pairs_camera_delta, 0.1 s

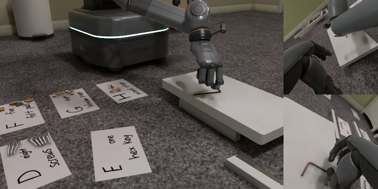R 200 -23 766, 1 91 42, 13 41 -90, 5, tips 17 31 108, 25 61 109, 6 44 75, -13 40 67. L 163 -302 986, 1 91 42, -59 -33 73, 96, tips 17 13 122, 29 -106 123, 6 -107 125, -18 -107 121. Camera 403, -1 -91 -42

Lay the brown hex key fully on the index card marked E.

R: position x=-2 y=+15 z=+8 rotation rx=+0.0 ry=+0.0 rz=-0.1 grip=+1 thumb thumb_x=+0 thumb_y=+0 thumb_z=+0 index index_x=+0 index_y=+0 index_z=+0 middle middle_x=+0 middle_y=+0 middle_z=+0 ring ring_x=+0 ring_y=+0 ring_z=+0 | L: position x=+0 y=+0 z=+0
